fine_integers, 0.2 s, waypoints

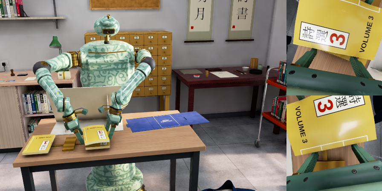R 546 -192 63, -4 35 -94, 100 10 0, 91. L 533 -46 64, 2 -33 -94, -99 -10 1, 91. Base. Camera 1780 -96 672, -93 19 -30, 20 98 -1
54596,-19240,6251,-19158,-21137,-3430,9098,53257,-4643,6410,21461,-19348,3538,9097,0,0,0

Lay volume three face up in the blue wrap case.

54492,-18959,6262,-19100,-21111,-3484,9100,53190,-4792,6447,21411,-19300,3635,9100,106,1593,443
